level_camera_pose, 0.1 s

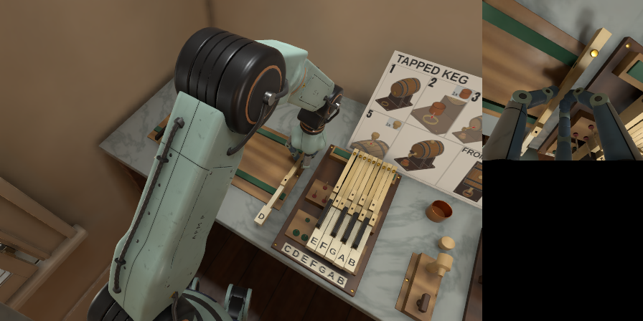R 159 712 465, -1 100 -1, 83 0 -56, 6, tips 0 -15 146, 6 7 142, -5 7 143. Base. Camera 743, -2 84 55, 100 2 0
R540678366499600499583500444006t500500500i500500500m500500500 B500500500

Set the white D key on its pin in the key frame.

R540672366499600499583500444013t500524486i480484483m521484482
